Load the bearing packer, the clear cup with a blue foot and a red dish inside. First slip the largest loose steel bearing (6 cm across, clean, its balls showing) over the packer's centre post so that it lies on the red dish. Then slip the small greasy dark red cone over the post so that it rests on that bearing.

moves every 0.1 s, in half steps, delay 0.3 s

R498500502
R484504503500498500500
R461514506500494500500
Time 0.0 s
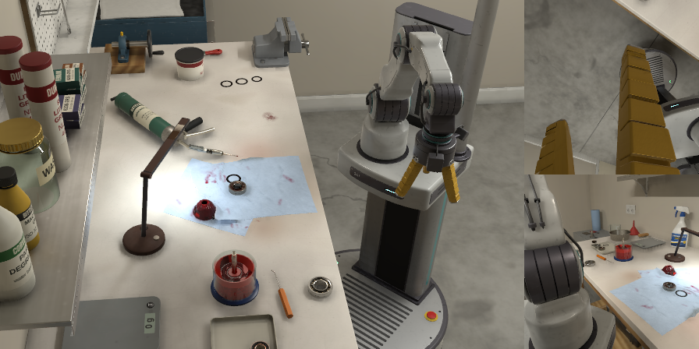C538 R599758566500600500422500563101e596701633

R437524510500490500500
R416530514500488500500
R406534515500486500500
R402536517500484500500
R402538517500484500500
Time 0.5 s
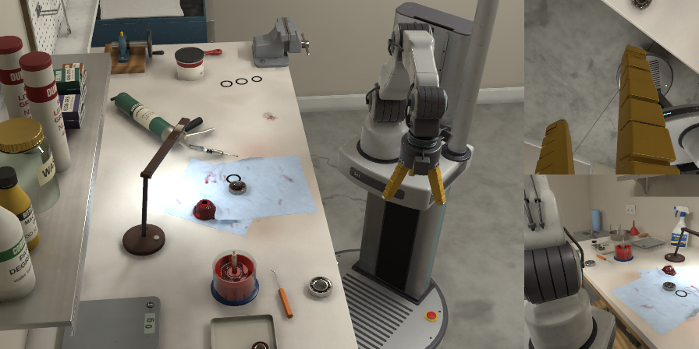C538 R590762568500600500419500559101e593700634

R402538515500486500500
R402538515500486500500
R402538517500484500500
R402538517498484500500
R404538513498486500500
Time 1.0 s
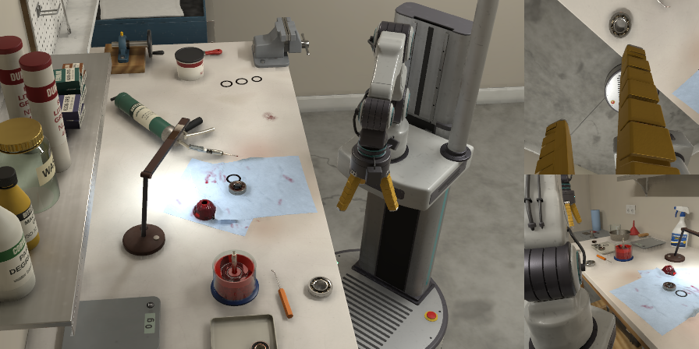C538 R564772572500600500412500547101e582700635

R405540511500486500500
R405542509500484500500
R409546510500484500500
R413546506498486500500
R415546502498488500500
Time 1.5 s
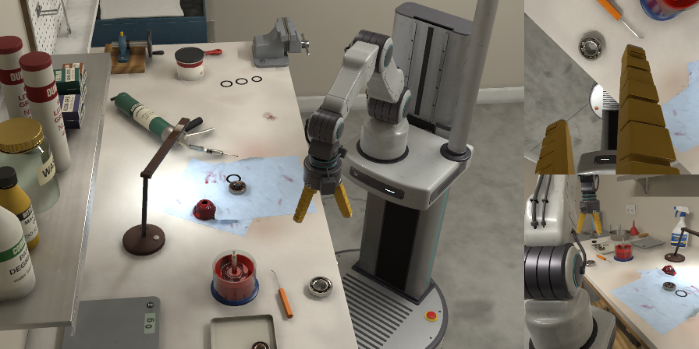C538 R538783575500600501406500533101e569706632

R420546501498488500500
R434542500498488500500
R450532499498490500500
R470518501
hold
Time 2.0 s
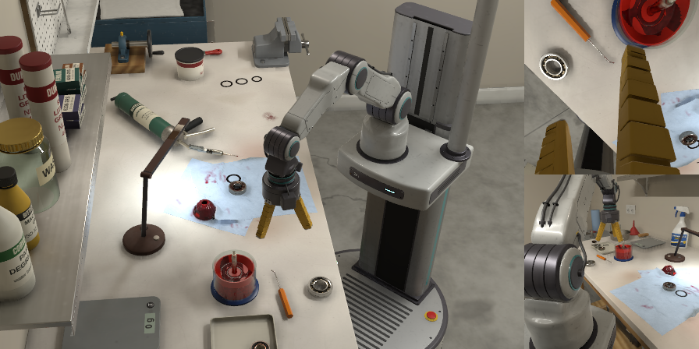C538 R515795576500600501402500521101e555717628

R498500502
hold
R500500500500500500460
R500500500500500500460
R500500500500500500460
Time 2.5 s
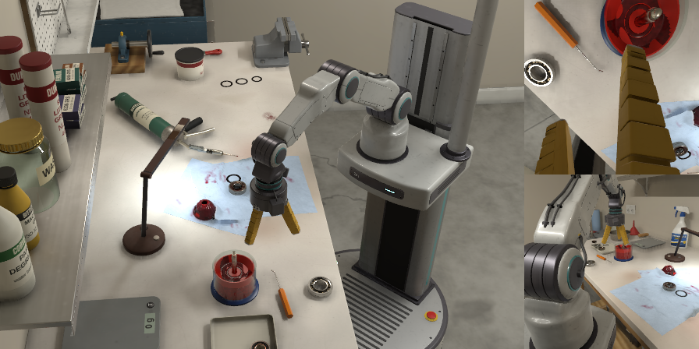C538 R510799576500600500402500518101e550723626

R498502500500500500460
R496502500500500500460
R494502497500500500460
R492502497500500500460
R492504497500500500460
R490506495500500500466
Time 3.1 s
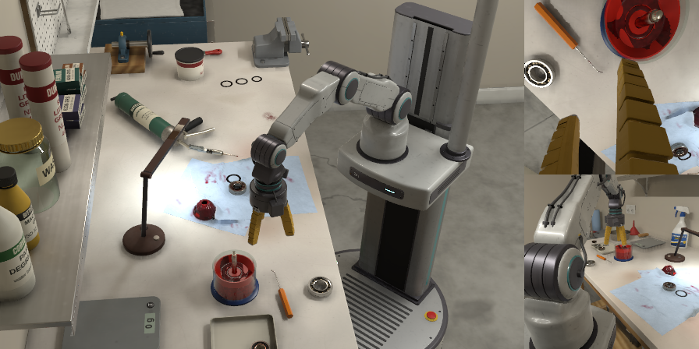C538 R509799575500600500402500518078e550723626

R489508493
R487508493
R485510491
R481512488
R477514486
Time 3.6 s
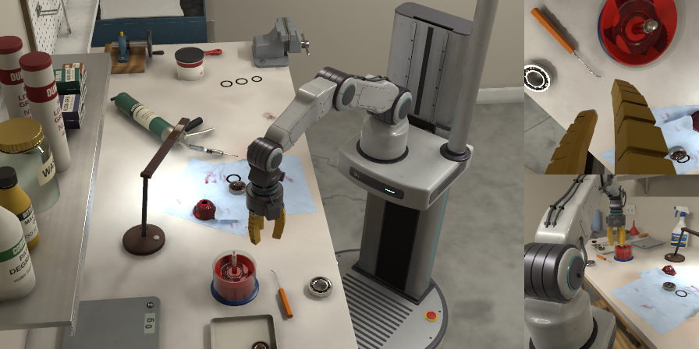C538 R507801574500600501402500518035e548727624

R473516483
R475516484
R479514486
R485512491
R490514495
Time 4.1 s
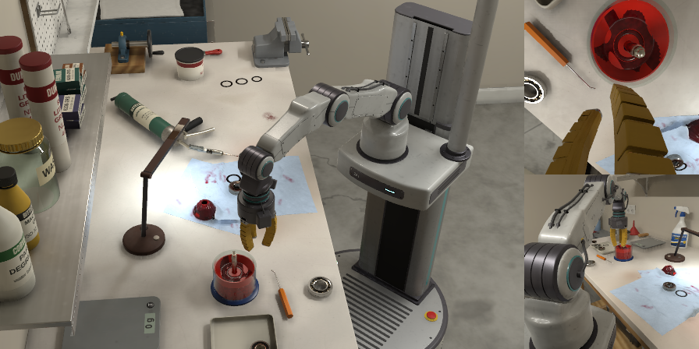C538 R502804570501600501402500518028e544738621

R496514500
R500514502
R500510502
R498508500
hold
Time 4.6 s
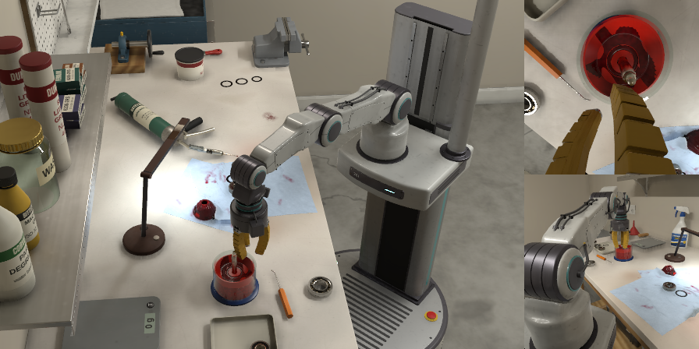C538 R498808567501600501402500518028e541748618

R500502502
hold
hold
hold
hold
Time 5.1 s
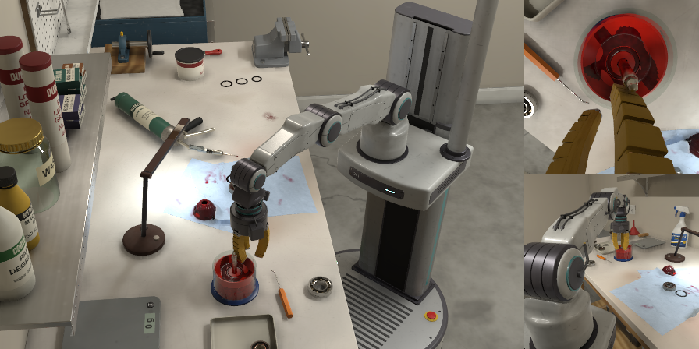C538 R498810567500600501402500518028e541749618

hold
R500498502
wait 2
R500498502498500500492
R500502502
R500504504500500500500
R500506502
R500506502
hold
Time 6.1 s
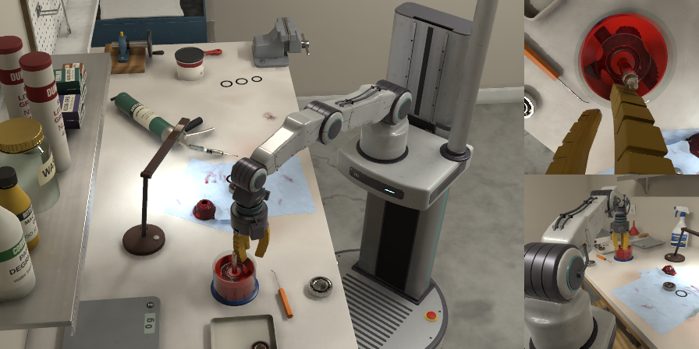C538 R498810567500600500402500518028e541747618

hold
hold
R500500502500500500478
hold
hold
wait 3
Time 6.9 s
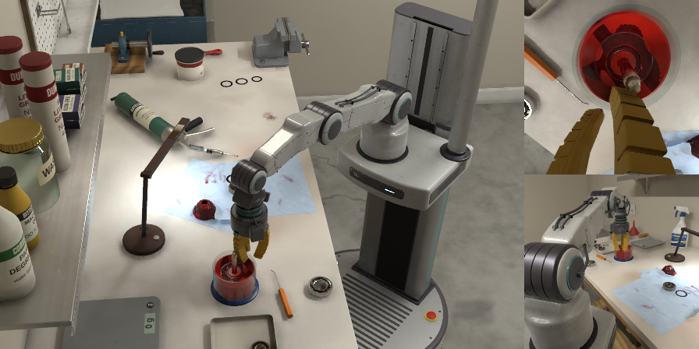C538 R498811568500600500402500518022e541747618

R500498502
hold
hold
hold
hold
